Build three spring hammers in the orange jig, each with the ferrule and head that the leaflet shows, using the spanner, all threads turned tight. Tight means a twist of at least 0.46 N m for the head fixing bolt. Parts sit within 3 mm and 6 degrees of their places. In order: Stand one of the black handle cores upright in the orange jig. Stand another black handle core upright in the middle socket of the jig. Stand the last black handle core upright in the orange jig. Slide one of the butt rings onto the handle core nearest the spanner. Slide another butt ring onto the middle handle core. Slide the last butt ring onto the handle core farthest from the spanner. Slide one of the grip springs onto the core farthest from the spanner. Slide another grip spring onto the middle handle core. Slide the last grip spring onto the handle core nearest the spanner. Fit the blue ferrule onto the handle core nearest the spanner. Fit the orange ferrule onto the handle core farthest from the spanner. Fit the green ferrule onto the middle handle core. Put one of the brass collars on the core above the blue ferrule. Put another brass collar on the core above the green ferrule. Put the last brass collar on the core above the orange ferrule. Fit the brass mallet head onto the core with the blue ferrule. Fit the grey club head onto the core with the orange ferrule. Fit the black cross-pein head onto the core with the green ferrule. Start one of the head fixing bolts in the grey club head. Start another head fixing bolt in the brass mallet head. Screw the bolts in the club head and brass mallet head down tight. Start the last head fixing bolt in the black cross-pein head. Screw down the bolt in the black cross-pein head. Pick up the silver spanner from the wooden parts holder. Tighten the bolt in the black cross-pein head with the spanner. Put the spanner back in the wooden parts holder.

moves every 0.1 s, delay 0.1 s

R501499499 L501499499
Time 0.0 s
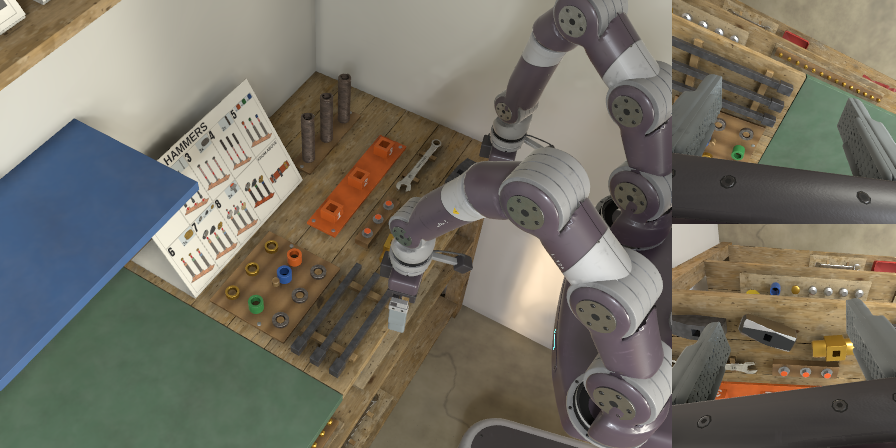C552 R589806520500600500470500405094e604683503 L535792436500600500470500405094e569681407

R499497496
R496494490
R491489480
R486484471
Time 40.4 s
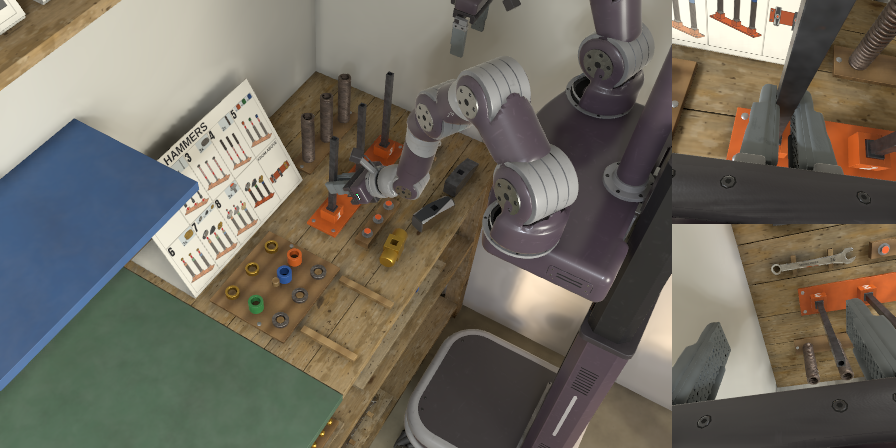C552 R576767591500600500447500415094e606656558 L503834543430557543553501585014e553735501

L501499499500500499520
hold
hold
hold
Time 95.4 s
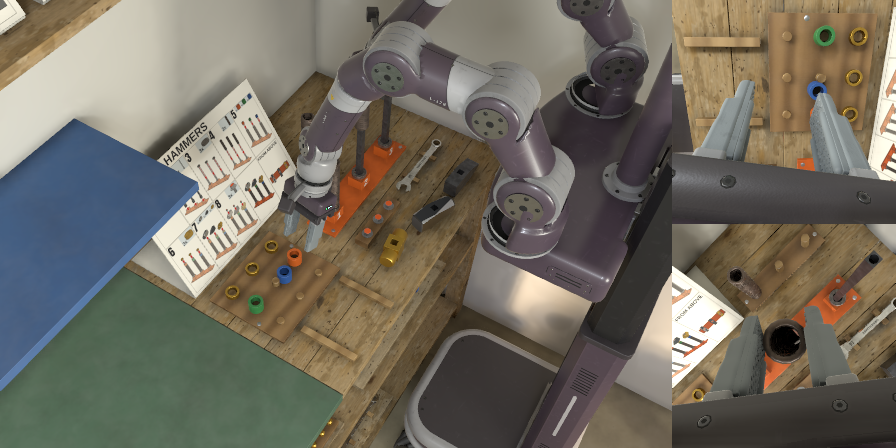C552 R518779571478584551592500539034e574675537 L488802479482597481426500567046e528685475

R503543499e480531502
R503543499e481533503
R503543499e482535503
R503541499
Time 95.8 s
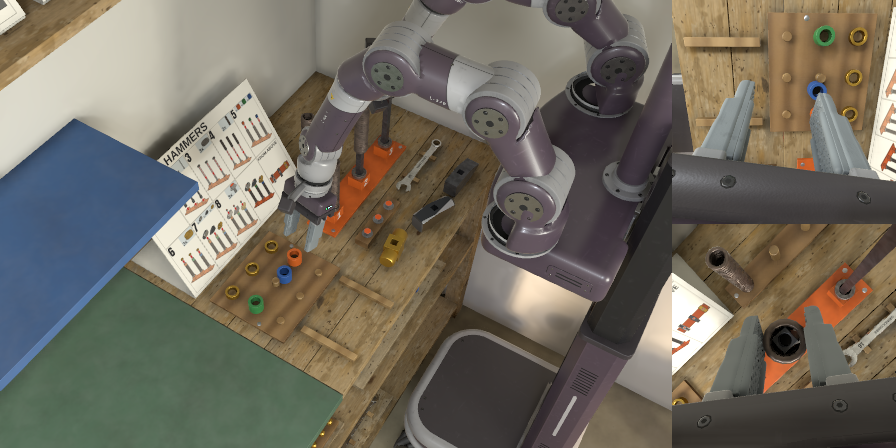C552 R518798571478583551592500539034e565688538 L488802479482597481426500567046e528685475

R503537499
R503529499
R503521500
R502510500
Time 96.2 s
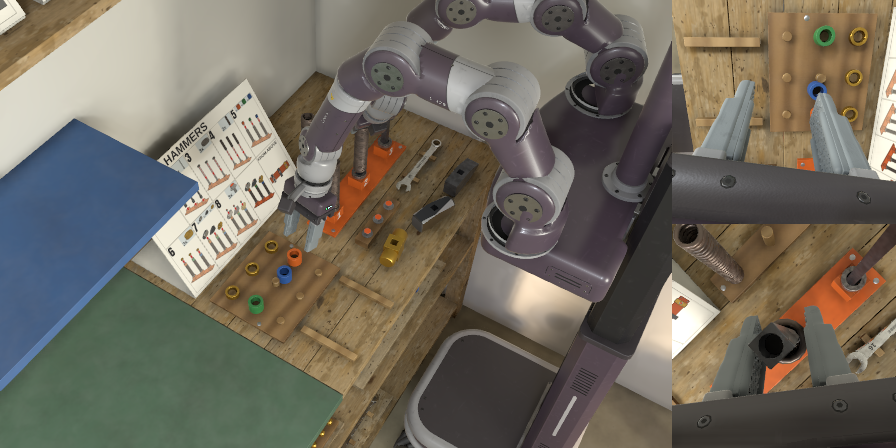C552 R518813571478583551592500539034e561702538 L488802479482597481426500567046e529685475

hold
hold
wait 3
R503499501
hold
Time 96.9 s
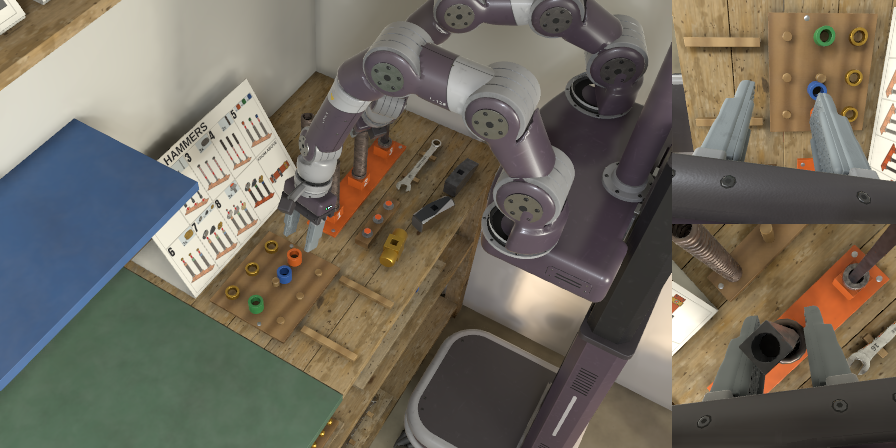C552 R518815571478584550592500539034e560704538 L488802479482597481426500567046e528685475

hold
hold
hold
R502499500500500499512
hold
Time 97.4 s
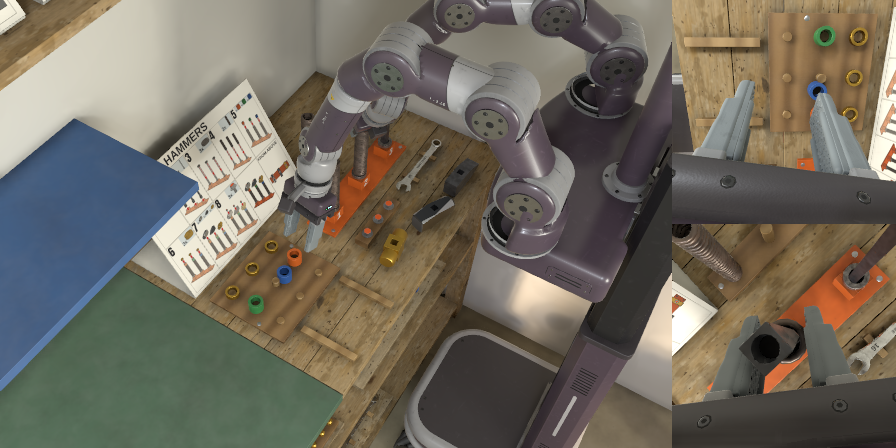C552 R518815571478584550592501539034e560704539 L488802478482597481426500567046e528685475

hold
hold
R502500500
hold
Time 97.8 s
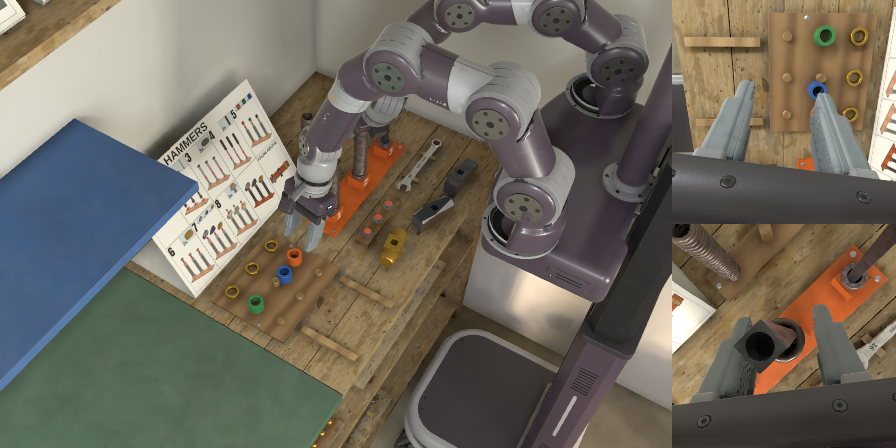C552 R518815571479584550592500539046e560704539 L488802479482597481426500567046e528685475

hold
hold
R504495494
R507490486
R511481479
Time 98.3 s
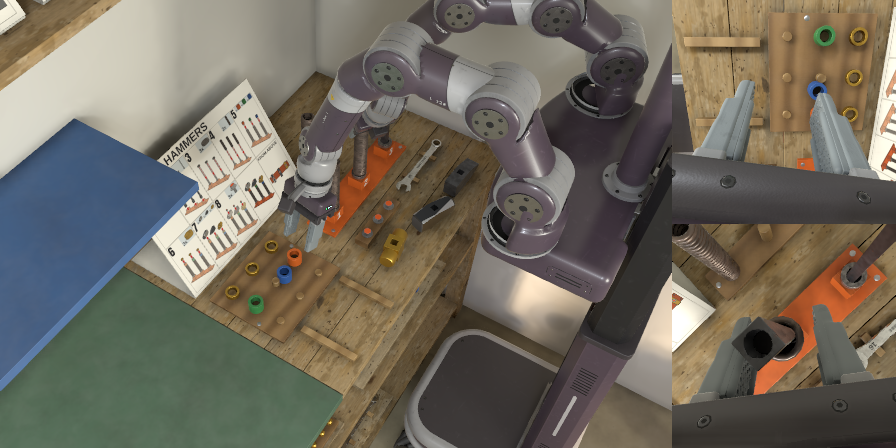C552 R519815571479584550592500539046e560704538 L488802479482597481426500567046e528685475

R513470476500498499500
R509455483499495497500
R502446495498494496500
R486450513498493496500
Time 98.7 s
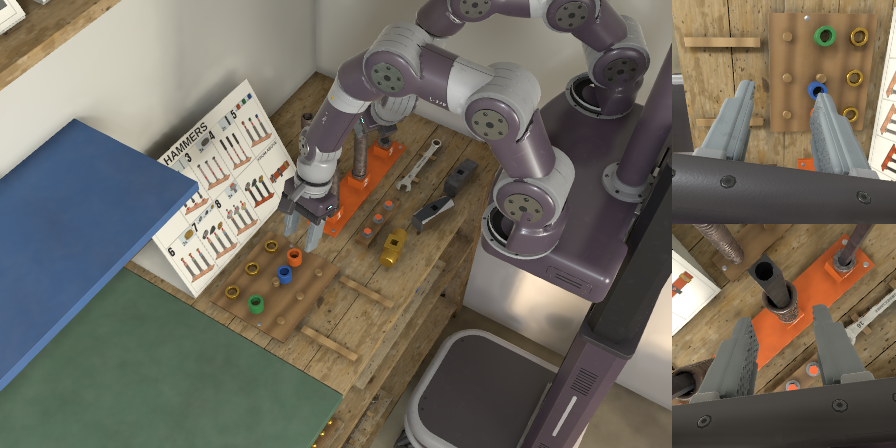C552 R522802562478584549590499543046e565691532 L488802478483597481426500567046e528685475

R472463528498491497500
R459483536498490499500
R453503537498489500500
R452520534499489502500
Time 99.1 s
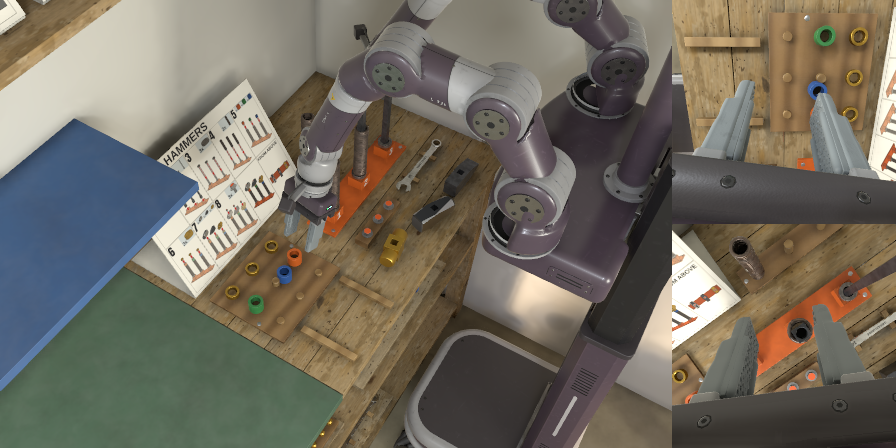C552 R512787571476587543584496554046e567682540 L488802479482597481426500567046e528685475

R455531530500489503500
R460540527502488504500
R465544525502488506500
R474542520502490506500
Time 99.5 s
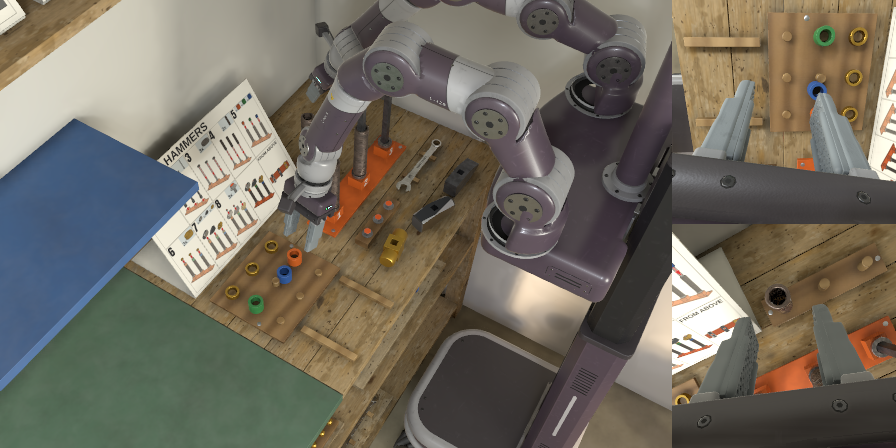C552 R493800585468587538575498567046e559701550 L488802479482597481426500567046e528685475

R484534514502493504500
R493519506
R498506502501499502500
hold
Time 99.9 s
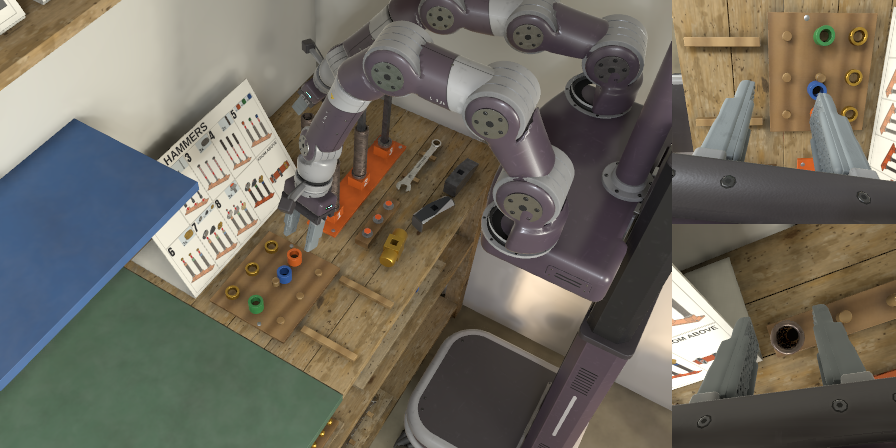C552 R485814591461584536567499574046e557718554 L488802479482597481426500567046e529685475

hold
hold
hold
R502508499
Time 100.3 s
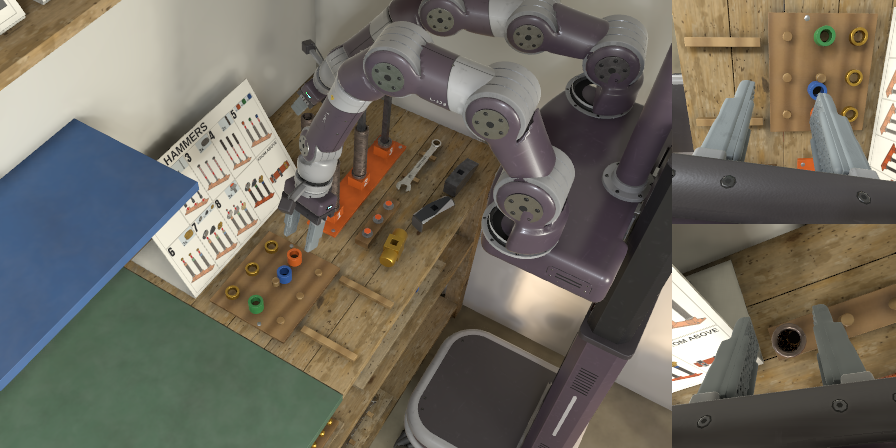C552 R485814591459584537567500574046e557719554 L488802479482597481426500567046e528685475

R502517499
R501519499
R501516499
R501514499
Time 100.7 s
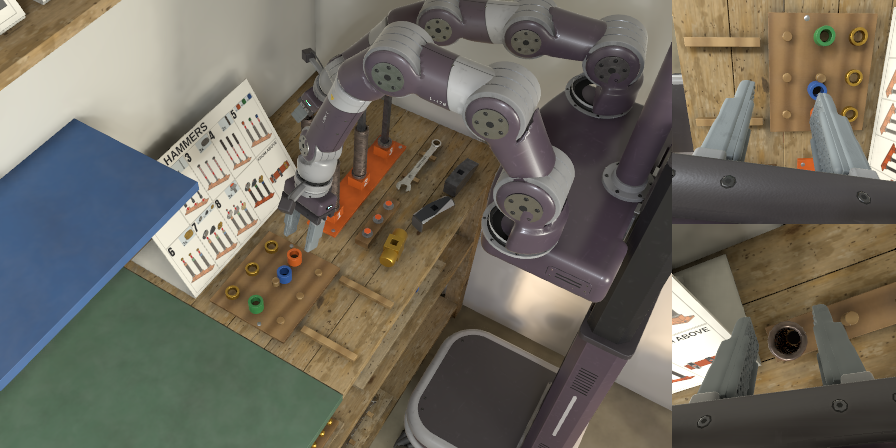C552 R485821591460584537567500574046e556724554 L488802479482597481426500567046e528685475

R502512500
R502507500
hold
hold
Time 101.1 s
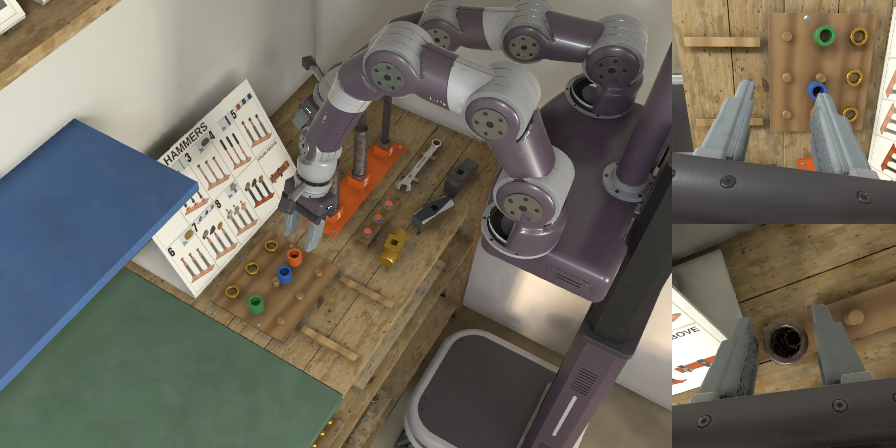C552 R485825591460584537567500574046e557730554 L488802479482597481426500567046e528685475

R502498499500500500460
R502498499500500500460
R502498500500500500467
hold
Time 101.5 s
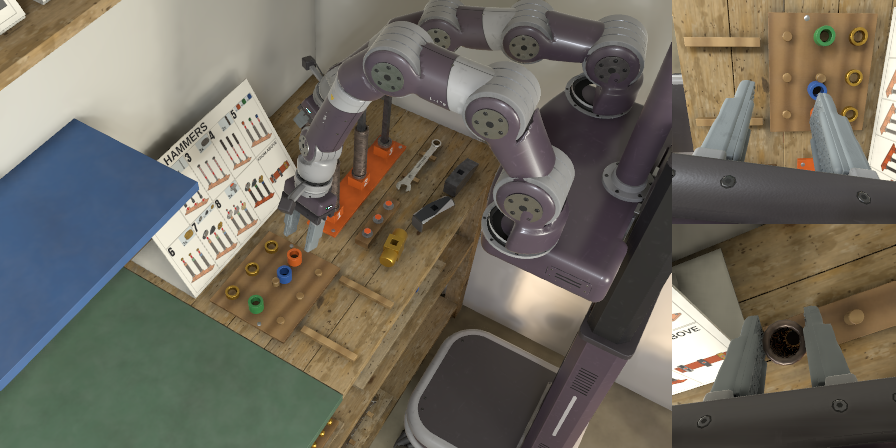C552 R485825591460584537567500574033e556730554 L488802479482597481426500567046e528685475

hold
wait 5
R502497499
hold
hold
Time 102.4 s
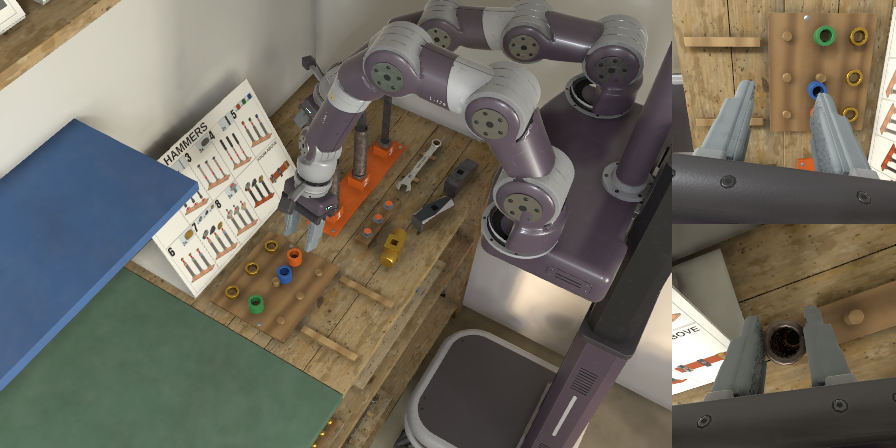C552 R485825591460584537567500574033e557730554 L488802479482597481426500567046e529685475

hold
R502492499
R502485499
R502475499
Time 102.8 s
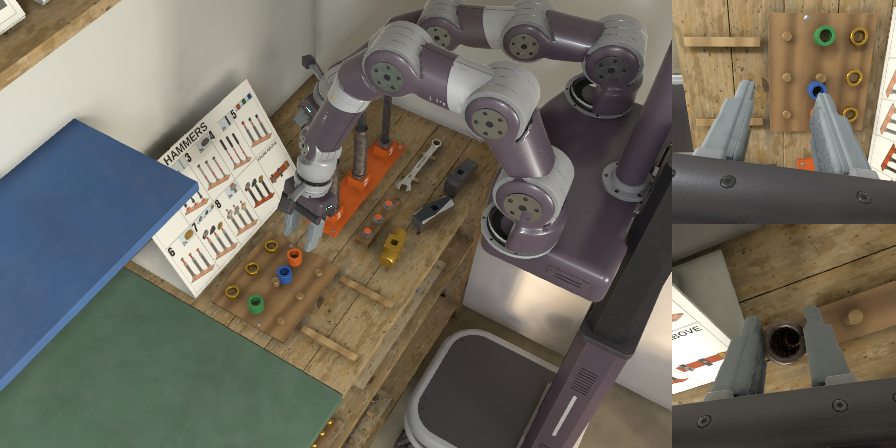C552 R485824591460584537567500574033e556729554 L488802479482597481426500567046e529685475

R504465500500501501500
R511455500500504501500
R519448501500508500500
R525443502499513499500
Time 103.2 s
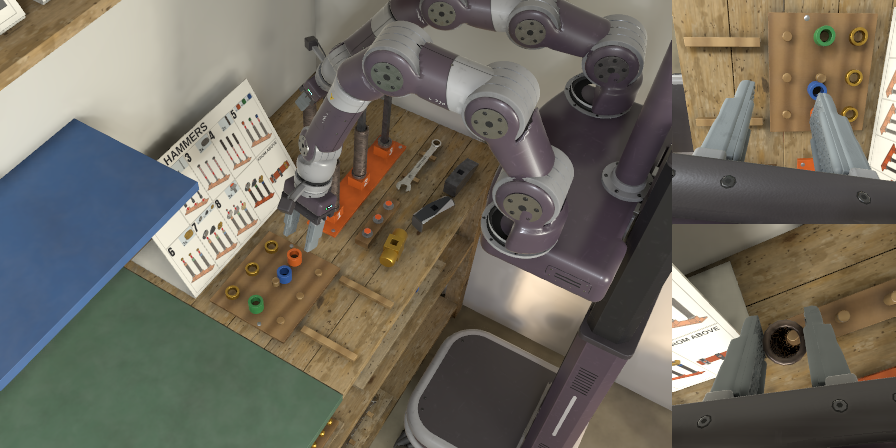C552 R487809591461584538570500572033e557715554 L488802479483597481426500567046e529685475

R530443503499516499500
R532442504500518499500
R534443505501519499500
R534445505500519500500
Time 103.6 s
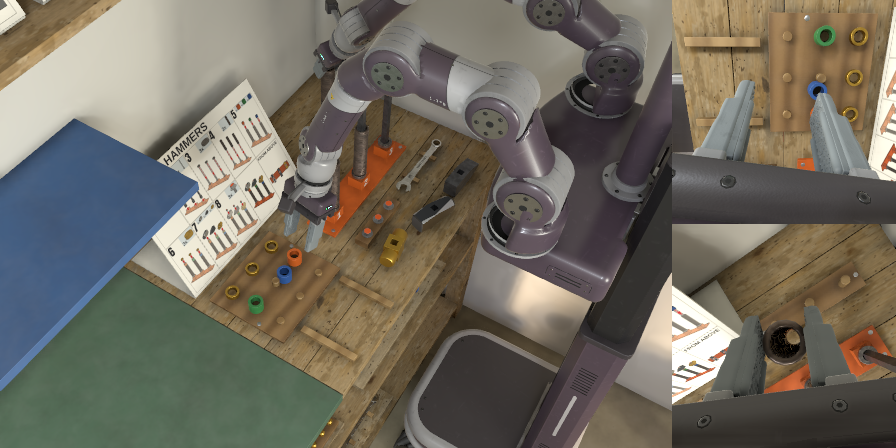C552 R499785592471585545584500554033e564692551 L488802479483597481426500567046e528685475

R535446505500518500500
R538448506501518500500
R542450508501519500500
R549459509501519500500
